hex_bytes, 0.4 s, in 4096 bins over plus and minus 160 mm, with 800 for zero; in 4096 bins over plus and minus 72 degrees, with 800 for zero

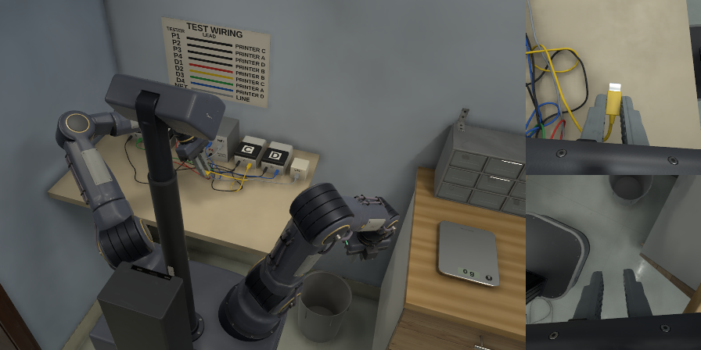R 290 980 771, -5 98 20, 98 0 21, 22. L -172 988 1136, 38 90 -20, -46 0 -89, 15. Base. Camera 1116, 2 66 75, 100 -3 0

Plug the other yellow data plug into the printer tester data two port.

800800800800800800CDD5EA61870698E7FC499FFE800800800
